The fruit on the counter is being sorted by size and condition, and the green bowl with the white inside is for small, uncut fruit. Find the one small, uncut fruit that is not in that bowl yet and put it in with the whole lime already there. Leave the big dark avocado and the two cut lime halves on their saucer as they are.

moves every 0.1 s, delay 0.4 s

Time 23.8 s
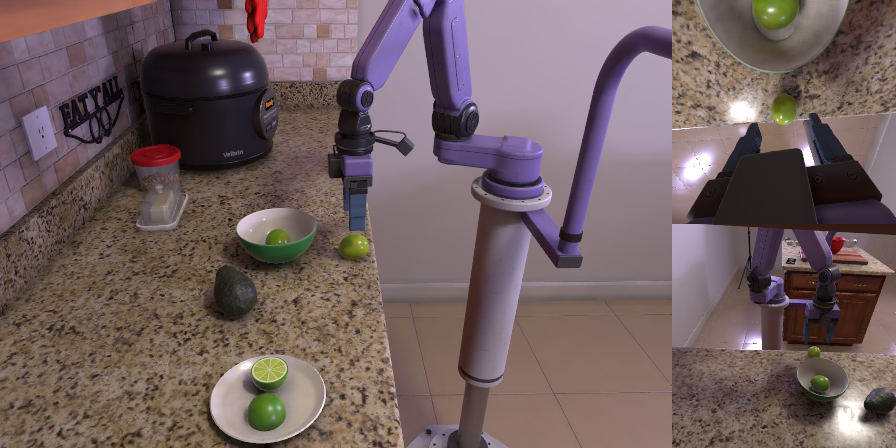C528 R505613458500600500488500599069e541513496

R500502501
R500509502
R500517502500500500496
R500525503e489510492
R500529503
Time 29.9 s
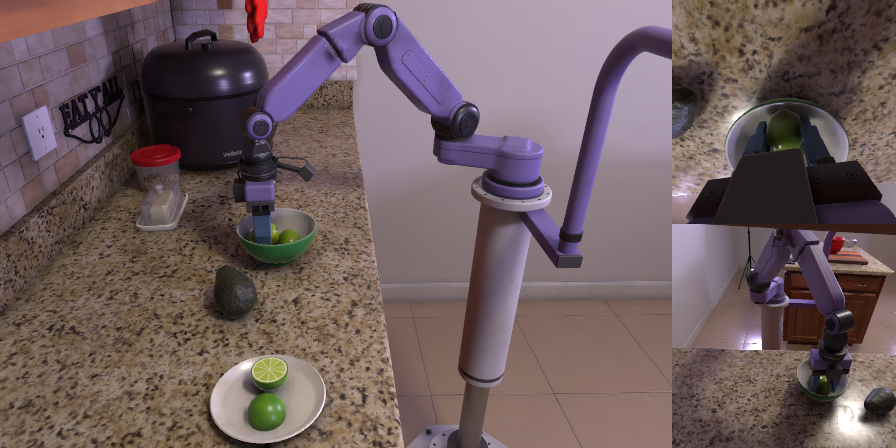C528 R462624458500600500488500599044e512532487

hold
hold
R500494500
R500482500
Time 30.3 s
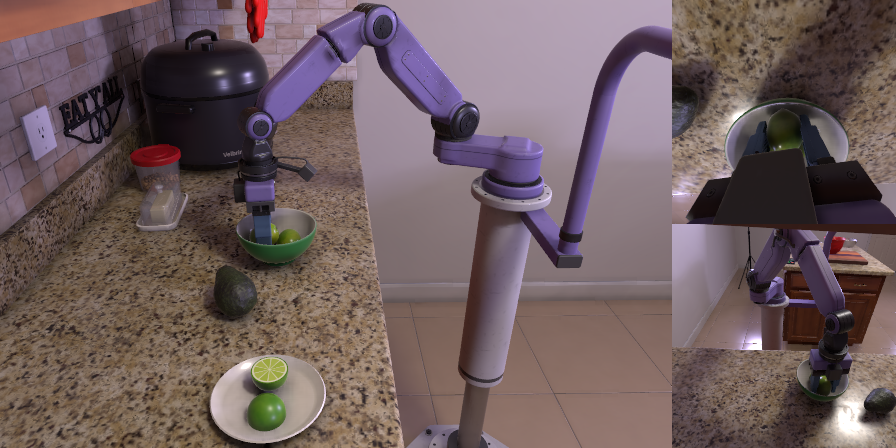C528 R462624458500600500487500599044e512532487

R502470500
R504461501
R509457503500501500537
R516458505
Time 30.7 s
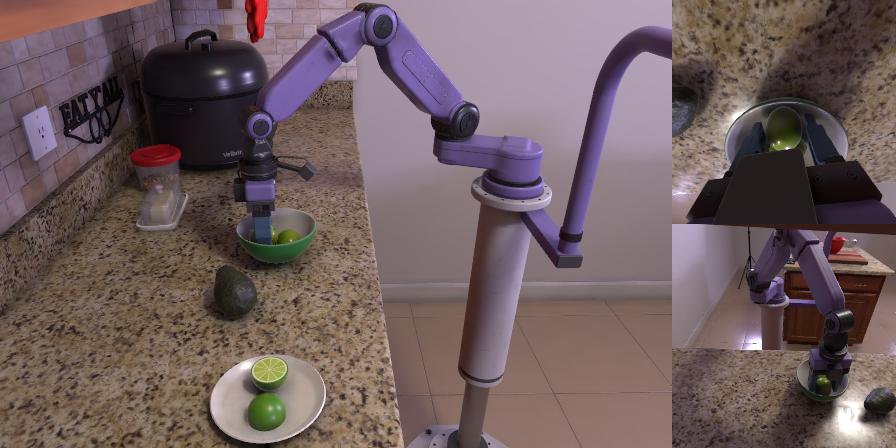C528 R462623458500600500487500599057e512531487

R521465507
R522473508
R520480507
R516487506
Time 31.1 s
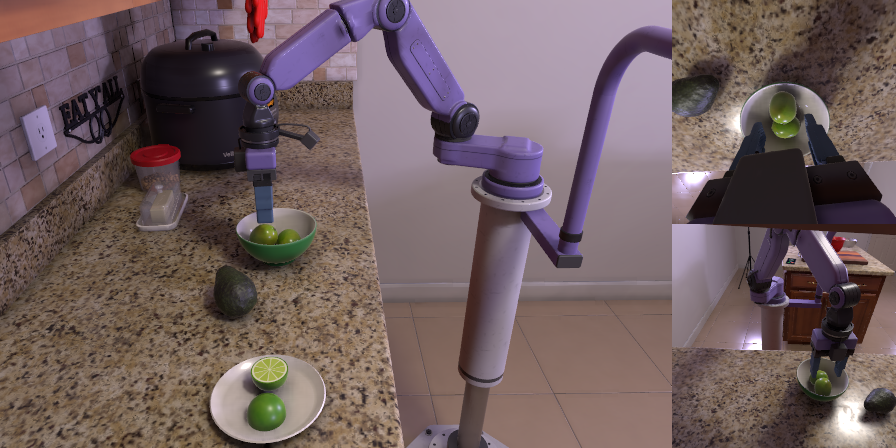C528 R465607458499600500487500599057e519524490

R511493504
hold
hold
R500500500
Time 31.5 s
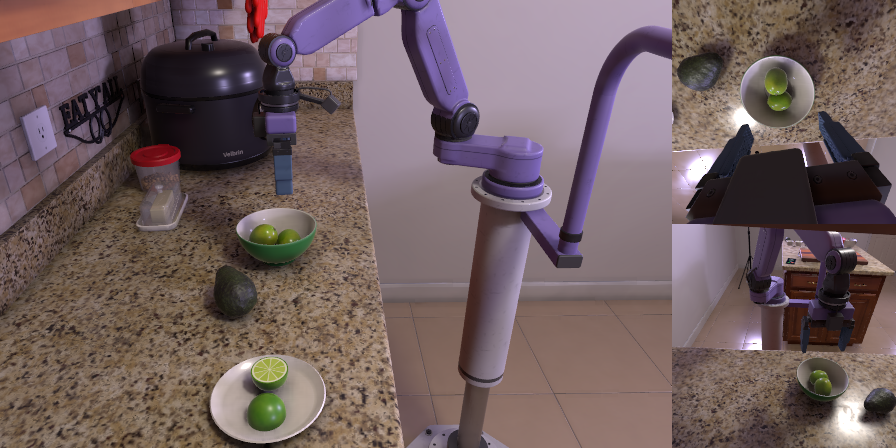C528 R474594461499600500488500599094e529517495

hold
hold
hold
hold
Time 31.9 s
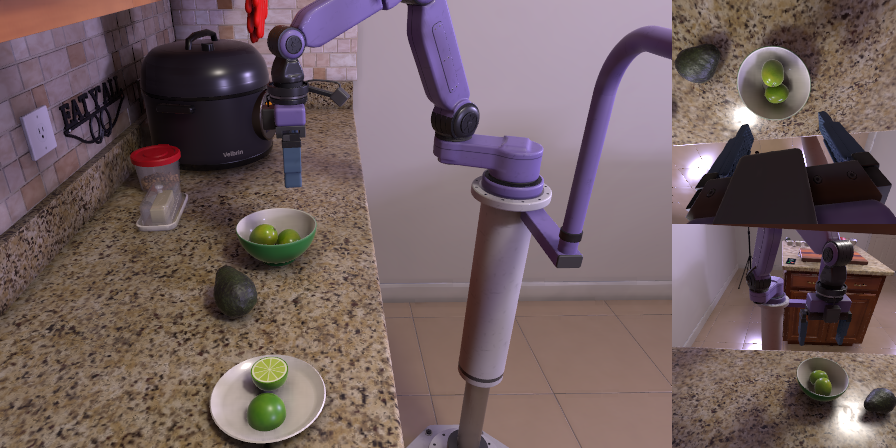C528 R476593463500600500488500599094e531516497

hold
hold
hold
hold
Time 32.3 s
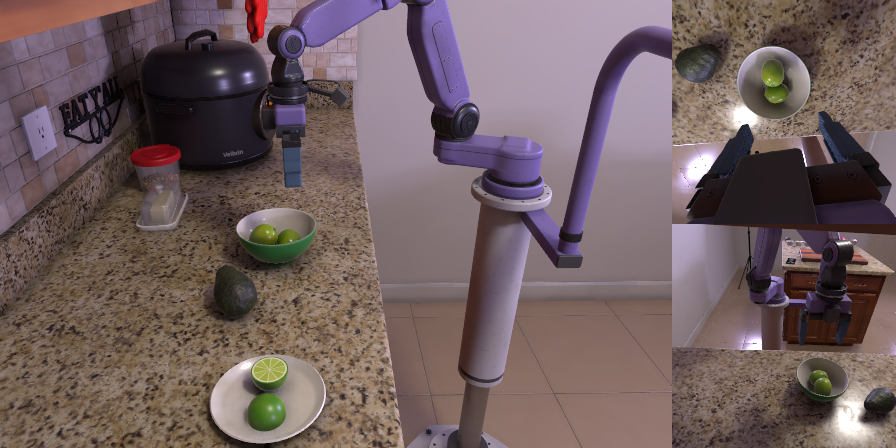C528 R476592463500600500488500599094e531516497

hold
hold
hold
hold
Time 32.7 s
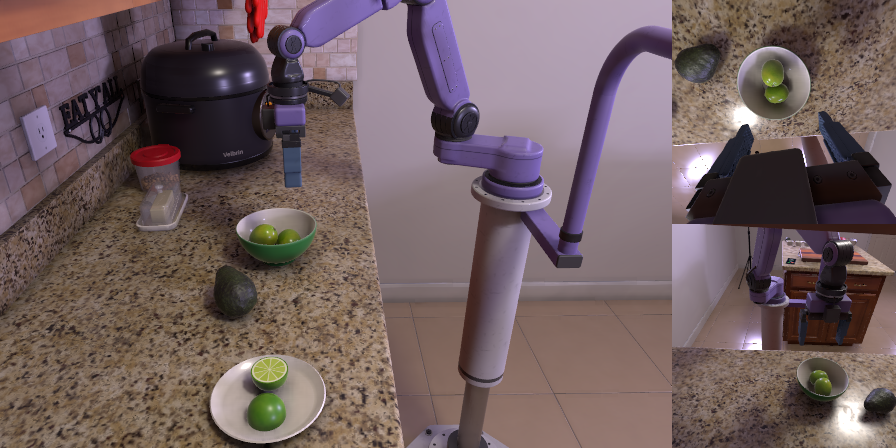C528 R476592463500600500488500599094e531516497

done
